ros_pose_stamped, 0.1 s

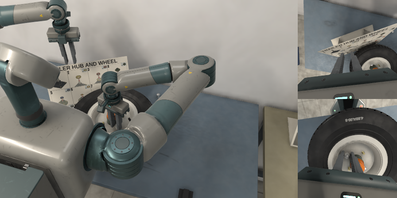R 375 -69 160, -1 0 -100, 27 96 0, 25. L 560 220 323, 0 0 -100, 34 -94 0, 27. Base. Camera -279 -412 1086, 67 20 -72, 29 -96 1
right_pose: {position: {x: 0.3747, y: -0.0691, z: 0.1600}, orientation: {x: -0.138, y: -0.990, z: 0.000, w: 0.004}}
right_gripper: {position: 0.0251}
left_pose: {position: {x: 0.5602, y: 0.2202, z: 0.3226}, orientation: {x: -0.985, y: -0.174, z: -0.001, w: 0.001}}
left_gripper: {position: 0.0266}
base: {forward: 0.0000, left: 0.0000, turn_left: 0.000}

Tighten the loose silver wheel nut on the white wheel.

right_pose: {position: {x: 0.3748, y: -0.0713, z: 0.1593}, orientation: {x: 0.014, y: -1.000, z: 0.000, w: 0.004}}
left_pose: {position: {x: 0.5602, y: 0.2201, z: 0.3226}, orientation: {x: -0.985, y: -0.174, z: -0.001, w: 0.002}}
base: {forward: -0.0002, left: 0.0000, turn_left: 0.000}
